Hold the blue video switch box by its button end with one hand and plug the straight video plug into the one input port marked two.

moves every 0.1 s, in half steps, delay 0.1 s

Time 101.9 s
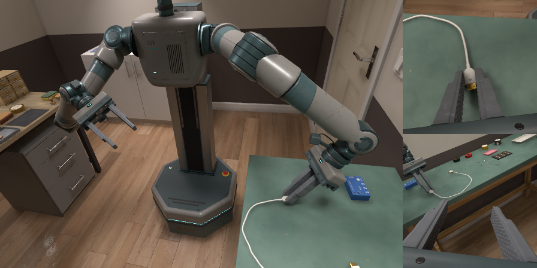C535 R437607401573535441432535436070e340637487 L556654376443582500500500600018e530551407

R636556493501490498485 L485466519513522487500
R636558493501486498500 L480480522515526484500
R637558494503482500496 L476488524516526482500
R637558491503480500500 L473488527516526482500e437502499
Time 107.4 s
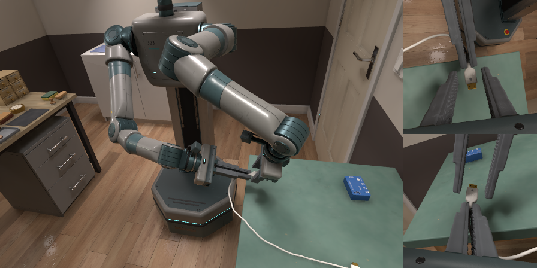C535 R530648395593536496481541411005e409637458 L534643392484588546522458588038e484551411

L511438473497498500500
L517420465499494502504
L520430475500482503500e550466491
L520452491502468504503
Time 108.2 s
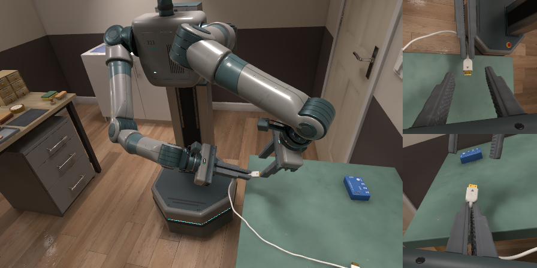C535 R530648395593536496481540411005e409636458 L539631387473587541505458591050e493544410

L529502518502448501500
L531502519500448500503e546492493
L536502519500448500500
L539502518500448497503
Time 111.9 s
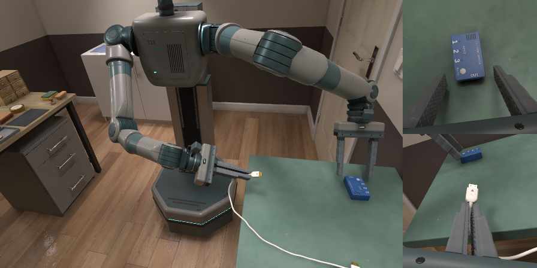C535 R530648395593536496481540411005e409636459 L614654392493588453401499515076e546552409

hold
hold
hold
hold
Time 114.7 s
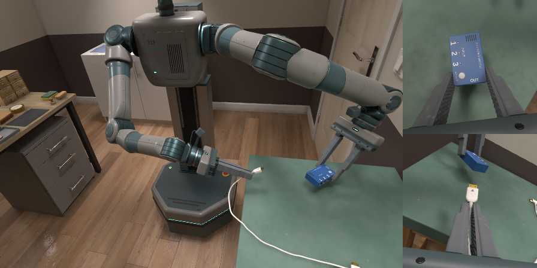C535 R532646394593533482492470405005e405638460 L589646392451585483454492589049e545553409

R502492501462494503500 L456492511498552506500
R502492501462494503500 L456492511497552508500
R500490503462494503500 L456490511497552508500
R500490503462494503500 L457492512498554509500
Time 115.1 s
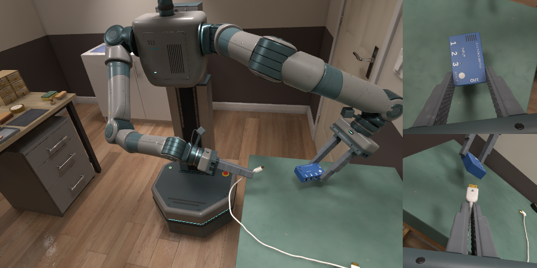C535 R532645393593530479496452413005e404639460 L583646393445583497481491598049e543554408

R500492503462494503500 L459492511498554506500
R502492501463494501500 L459492511498554506500
R502492501463494501500 L460492509498554506500
R502492501463494501500 L460492509498554506500e469512494
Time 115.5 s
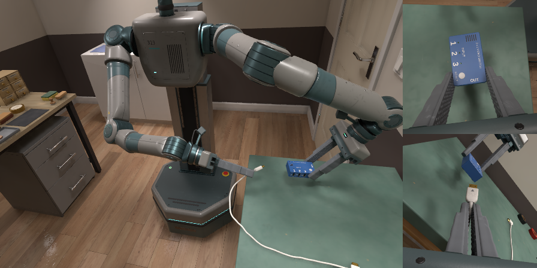C535 R533644393593527476499435424005e402639460 L576645395443582512510492599049e539556407

R500492503462494503500 L460492509498554506500e467508494
R500492503462494503500 L461494510496554505500
R500490503462494503500 L461494510496554505500
R502490501462496503500 L461494510496554505500
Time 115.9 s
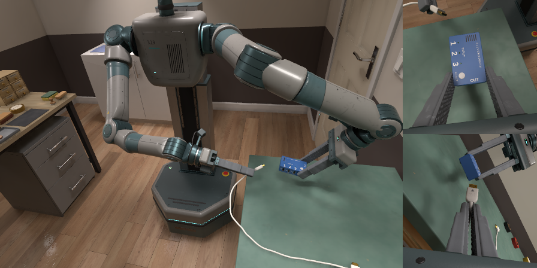C535 R533644393594523474502421439005e401639461 L570644396447580527539495592049e533557406

R502490501462496503500 L463494509496552505500
R502492504462494503500e500504500 L464494507496552505500
R502492504462494503500 L465494508496554505500e448504497
R502492504463494501500 L465494508496554505500e444500499
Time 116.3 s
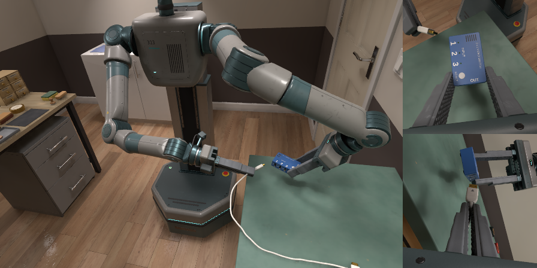C535 R533643393594519472505410456005e401639461 L565644397454580539563498578049e525558405

R500490503463494501500 L464494507496554505500
R502490504463494501500 L467496507498552503500
R505492507465494503500 L471496505498546503500
R509492507468496502500 L476496504497536500500
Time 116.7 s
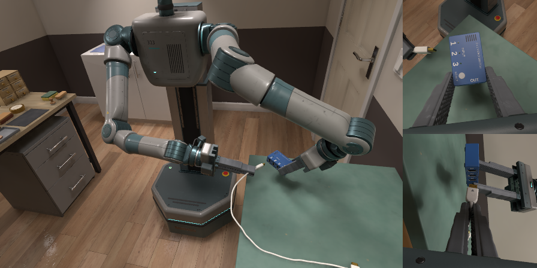C535 R534642393595515472507404475005e400639461 L560644397466580549583501556049e516558405

R514494511478496503500 L485496503497524500500
R517494511486498502500
R514496511
hold
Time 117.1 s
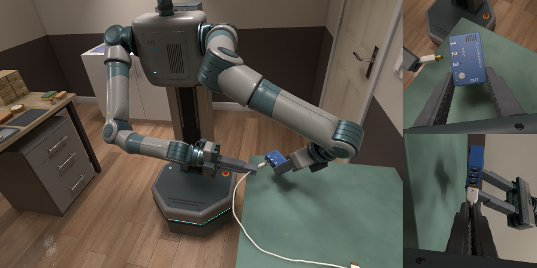C535 R536641394595512472509401487005e401639461 L557644398472580553589501545049e509558405

hold
hold
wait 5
R502496507
R507498511
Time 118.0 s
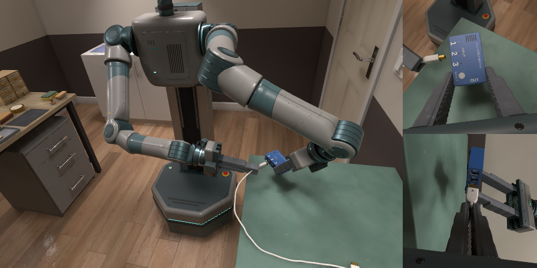C535 R537641394595512472509401487005e402640461 L557644398472580553589502545049e509558405

R511498511
R511498511500502500500
R510498510
R510496510
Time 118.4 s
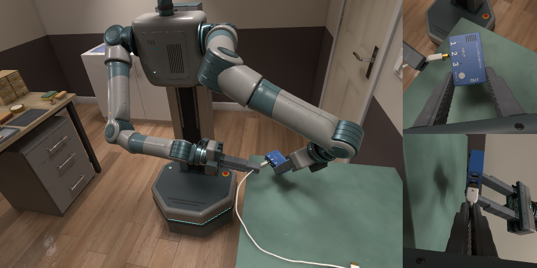C535 R538641395595512472509401487005e403640461 L558644398472580553589502545049e509558405

R510496510
R511496511
R510496510
hold
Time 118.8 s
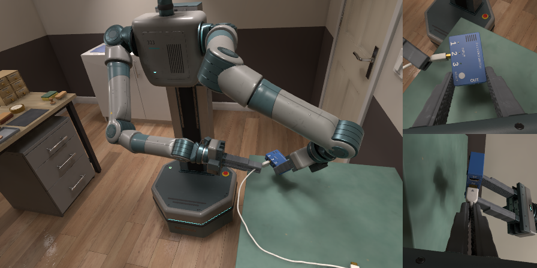C535 R540641396595513471509401487005e404640462 L558644398473580553590501544049e509558405

R507496508500498500500
hold
hold
hold
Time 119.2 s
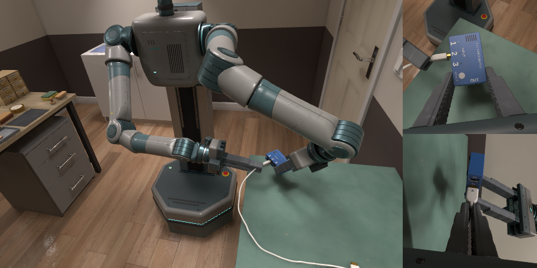C535 R540641397595513471509401487005e405640462 L558644398473580553590501544049e509558405

R508496512
R513494516
R518494519
R521494522498498499500
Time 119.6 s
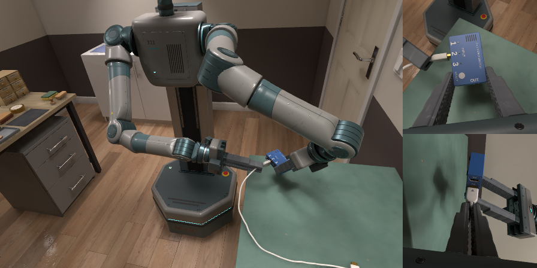C535 R541641397595513471509401487005e405640462 L558644398473580553590501544049e509558405

R522494520
R524494519
R523494516
R523496513 L487498497
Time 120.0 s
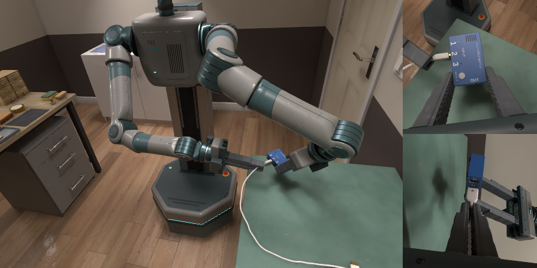C535 R542641398595512471509401488005e406641463 L559643398475580554591500543049e509558405

R522494515
R520494516
R518494519
hold
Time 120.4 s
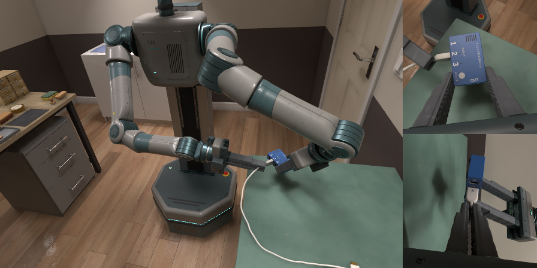C535 R543641398595512471509401488005e407641463 L559643398475580554591500542049e509558405

R508494512
R499494504
R488496496
R479496491502498501500
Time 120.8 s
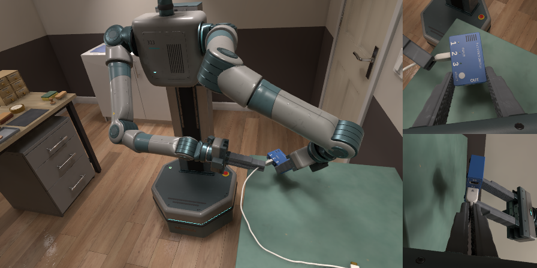C535 R542641398595512471509401488005e407641463 L559644398474580554590500543049e509558405

R483496492
R487496494
R491496498
hold
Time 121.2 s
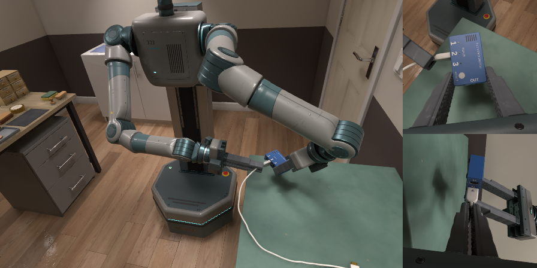C535 R541641397595513472510401487005e405640461 L557644397472580553589502545049e509558405

hold
R505496507
R517496514498500499500
R525494520
R531494522
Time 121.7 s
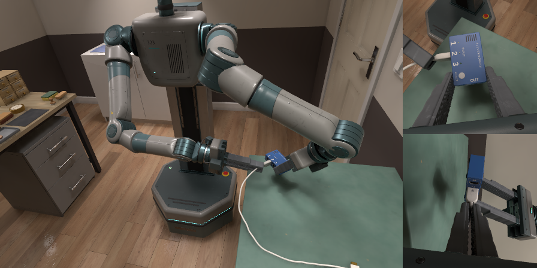C535 R541641397595513472510401487005e405640461 L558644398472580553589501545049e510558405

R527494524
R526494525
R523494523
R524494521500496497500
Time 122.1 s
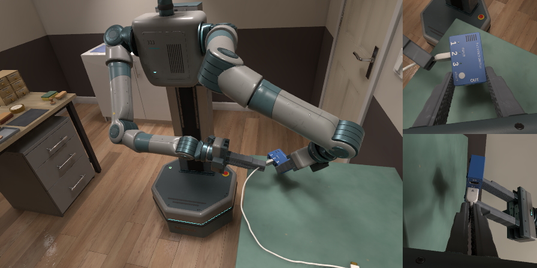C535 R543642398595513470510401488005e407641463 L560644398475580554591500542049e509558405

hold
R520494516 L481498495
R508494509500496500500
R496494502
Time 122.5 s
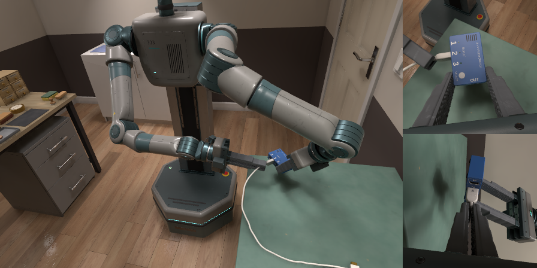C535 R544642399595512470509401488005e407642463 L560644399476580554591499542049e509558405

R488494496
R485496493502498501500
R488496496
hold
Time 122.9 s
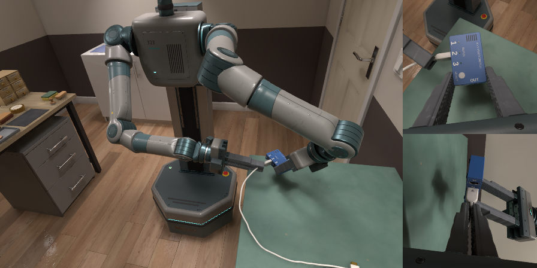C535 R542641397595513472509401488005e405640461 L558644398473580553590501544049e509558405

hold
hold
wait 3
R497498500
hold
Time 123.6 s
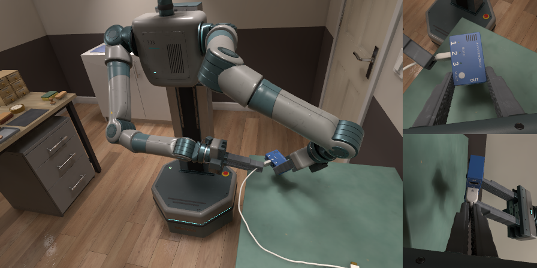C535 R541641397595513472510401487005e405639461 L557644398472580553589502545049e509558405

hold
hold
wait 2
R498496503500502500523
hold
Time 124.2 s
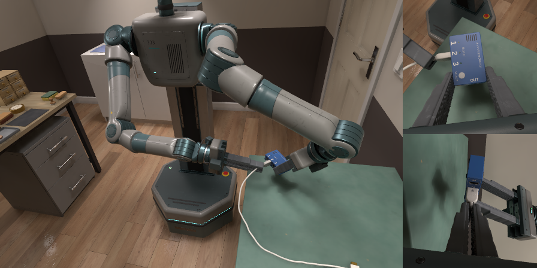C535 R541642397595513472510401487005e405639461 L557644397472580552589502545049e509558405

hold
hold
R496496505
R481494508
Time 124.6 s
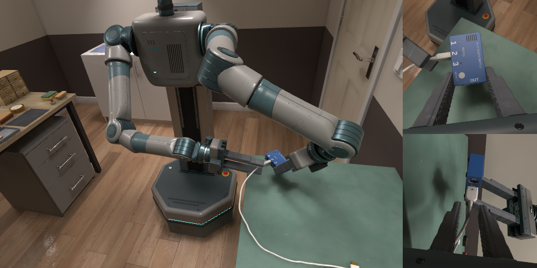C535 R541641397595513471510401487028e405640461 L558644398472580553589501545049e509558405

R458490515498500499513
R429478523
R406464532498500499515 L502498501500502500500
R395446536 L518502494497508500500
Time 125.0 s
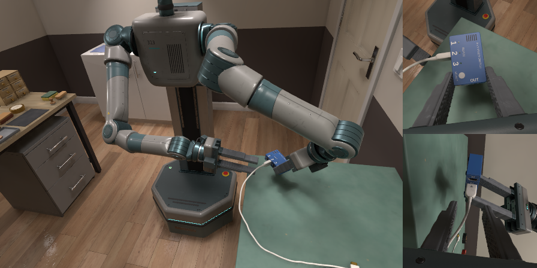C535 R534640398595513471509401487054e400641462 L558644398472580553589501545049e509558405

R395434536500498500507 L542510485494516498500
R410436530 L578520470488526496500e552526495
R429446525 L608530458485536493500e569532496
R455464518 L625536448482544494500e580534499
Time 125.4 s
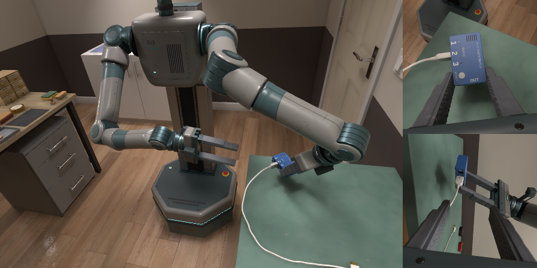C535 R519631403595513471510401487063e386642465 L565646395478582553593502537049e513560405

Re480500502 L628540448481546492500e581540500
L605542458485538493500e566542504
L572542470488526493500e547540502
L538536484
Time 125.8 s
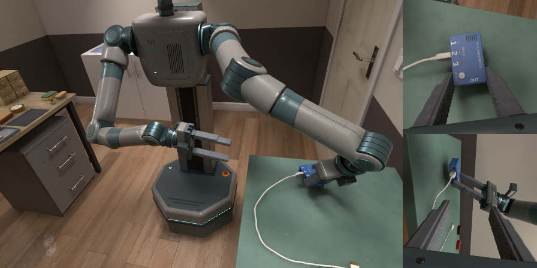C535 R515628405595513472510401487063e381642466 L583652387492587549599501515049e525565405

L515528494
L503516500
L500508503
hold
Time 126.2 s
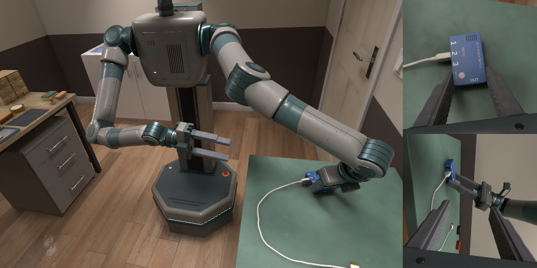C535 R515628405595513472509401487063e380642466 L586657385495588547599500511049e527569405

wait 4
R500498503
hold
hold
L500500503500500500530
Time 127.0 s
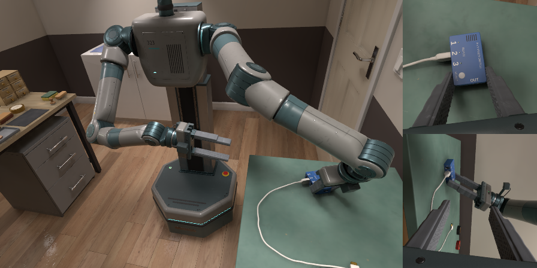C535 R515628405595513472509401488063e381642466 L586657385495588547599500511049e528569405

hold
hold
hold
L497486500
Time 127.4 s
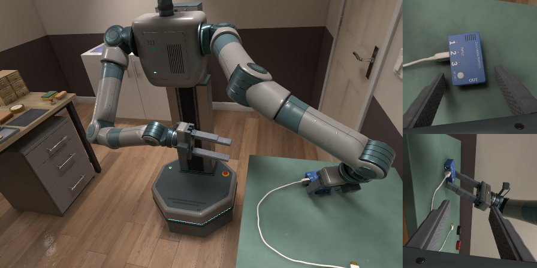C535 R515628405595513472510401487063e381642466 L587658385494588547599500511079e528570405

L498470493
L500444484500500500506
L501416476
R500498503 L502396468500500500517e525450504
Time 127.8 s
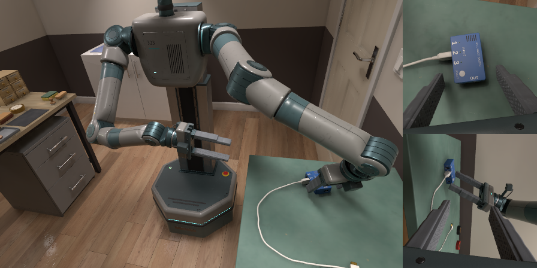C535 R515628405595513472509401488063e381642466 L587653384494588547599500511085e528568405

L502382466
L502388466500500500508
L504404472
L502432481
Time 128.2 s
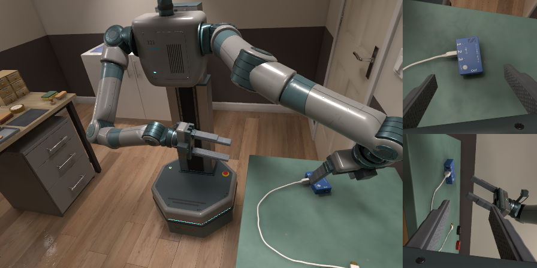C535 R515628405595513472509401488063e381642466 L587636378495588547599500511109e531560406

L499460492
hold
hold
hold
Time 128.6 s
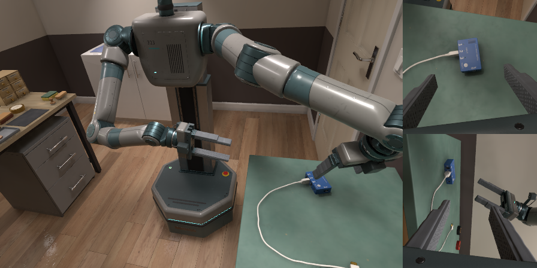C535 R515628405595513472509401487063e381642466 L587630376495588547599500511109e534557406

hold
hold
hold
hold
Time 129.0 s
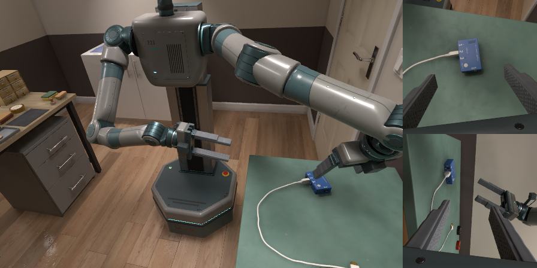C535 R515628405595513472509401488063e381642466 L587630376495588547599500511109e534556406

hold
hold
hold
hold
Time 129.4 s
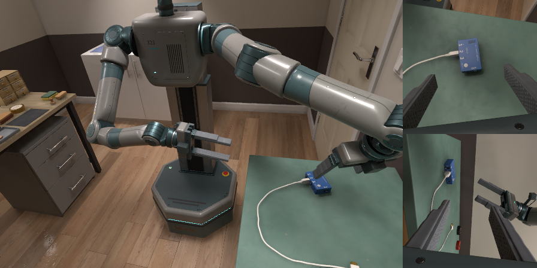C535 R515628405595513472509401488063e381642466 L587630376495588547599500511109e534556406

done
